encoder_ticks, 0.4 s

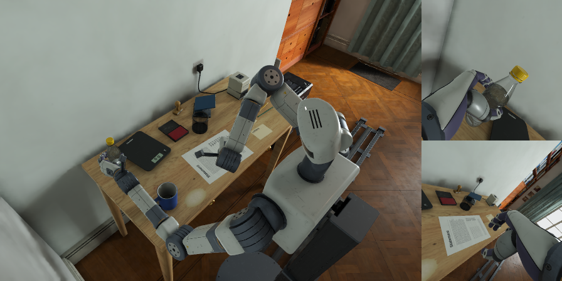R joints 118 -6 -105 115 -86 115 -17, 389 -5 299, 20 -22 -95, 62 -73 30, 54, tips 15 12 125, 24 81 125, 6 81 126, -10 40 66, -21 39 59. L joints 31 17 -3 71 -153 28 -113, 781 300 161, 71 -62 -34, -65 -76 0, 54, tips 16 -12 124, 23 -81 125, 6 -82 125, -10 -43 56, -22 -42 51. Torso joints 797. Base. Camera -51 565 1145, 45 -50 -73, -69 -72 7
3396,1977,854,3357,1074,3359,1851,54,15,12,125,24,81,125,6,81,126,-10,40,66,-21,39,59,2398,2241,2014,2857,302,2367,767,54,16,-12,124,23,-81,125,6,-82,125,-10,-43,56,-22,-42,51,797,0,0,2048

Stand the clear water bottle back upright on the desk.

3396,1978,854,3359,1075,3359,1853,54,15,12,124,24,82,125,6,82,126,-10,40,66,-22,40,58,2476,2249,1975,2675,351,2262,731,40,18,-33,121,23,-70,124,6,-72,123,-10,-43,56,-21,-41,52,797,0,0,2048
